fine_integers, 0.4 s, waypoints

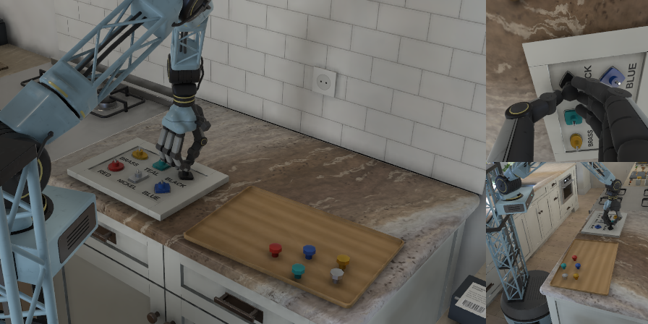R 768 -73 981, -1 0 -100, -85 53 1, 21, tips 0 -18 174, 30 16 174, 0 27 178, -30 29 178. Camera -864 -718 1913, 85 25 -47, 29 -96 2
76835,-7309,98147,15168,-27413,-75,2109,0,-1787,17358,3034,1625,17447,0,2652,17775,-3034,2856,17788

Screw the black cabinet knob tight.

76859,-7973,98114,4966,-30958,-59,678,0,996,15780,3034,49,16715,0,694,17111,-3034,2886,17796
